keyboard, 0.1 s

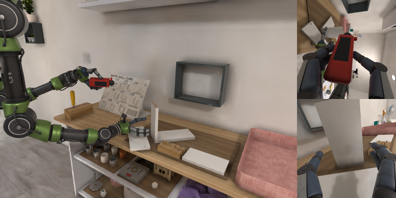R -10 441 915, 99 -2 16, 16 11 -98, 119, tips 0 -69 146, 12 67 146, -12 67 147. L -264 219 1006, 92 26 -28, 20 -95 -23, 35, tips 0 20 141, 12 -32 147, -12 -32 147. Base. Camera 1314, 0 30 95, 100 -1 0

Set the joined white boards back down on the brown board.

R> a1 r2 w1 j1 L> a6 r1 w7 q1 x15
